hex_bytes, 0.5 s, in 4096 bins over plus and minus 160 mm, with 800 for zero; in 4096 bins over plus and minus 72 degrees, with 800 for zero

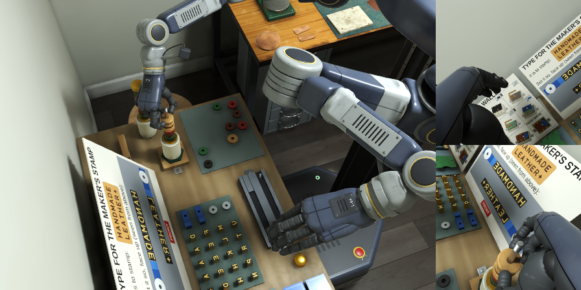R -133 1005 711, 33 93 -16, -43 0 -90, 17, tips 17 24 107, 17 68 108, 6 45 65, -10 43 58, -21 41 53. L 152 761 302, -25 97 -5, 95 26 18, 96, tips 15 12 123, 21 -106 124, 4 -106 125, -13 -107 122, -28 -104 102. Base. Camera 2022, 0 85 53, 100 0 0

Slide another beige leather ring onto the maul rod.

7ED80482D7FD8077FDBD97FA79E80E7ED88480F8007FA80C8027FD8157FE80080C800800800800800800000800800800800800800800800800800800800800800800800800800
